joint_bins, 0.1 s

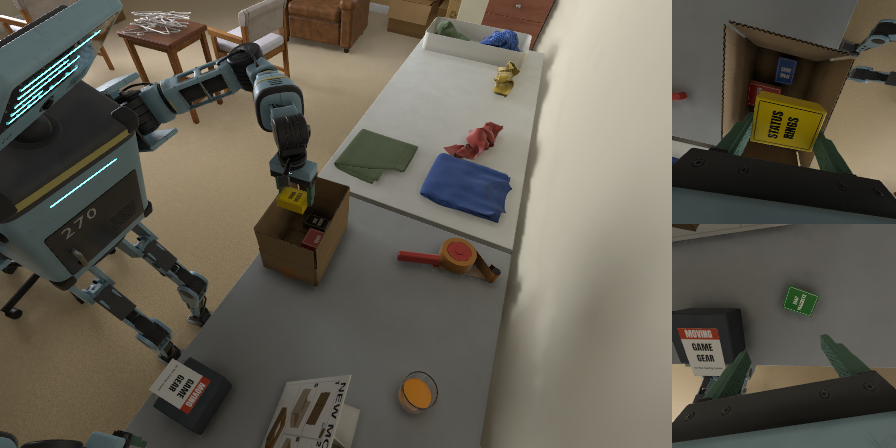R joints 111 60 -90 89 89 -88 17, 529 -397 155, 1 1 -100, 22 -98 0, 97. L joints 135 45 -108 94 105 -87 -42, 528 267 252, 0 -1 -100, -100 -3 0, 74. Torso joints 443. Base. Camera 863 -264 905, -24 58 -78, 91 41 3

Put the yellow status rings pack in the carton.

125 123 129 114 128 130 139 225 127 133 128 126 125 126 122 150 128 128 128 128
